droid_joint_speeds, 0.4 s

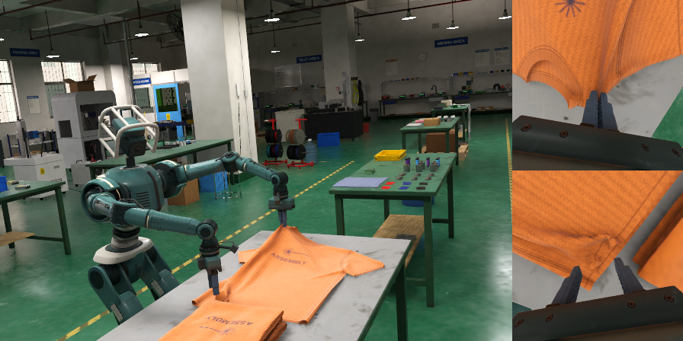R joints 91 32 -108 55 -78 77 -24, 603 -291 864, 0 0 -100, 71 -71 0, 55. L joints 103 33 -123 57 114 -76 108, 598 310 913, 0 1 -100, -100 0 0, 3. Torso joints 362. Base. Camera 1489 -1554 1512, -47 87 -16, 88 46 -9

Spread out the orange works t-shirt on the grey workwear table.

[0.08, 0.00, -0.14, 0.01, 0.11, -0.04, 0.69, 0.50, 0.01, 0.00, 0.00, 0.00, 0.00, -0.01, 0.00, 0.96, -0.005, 0.000, 0.000, 0.000]
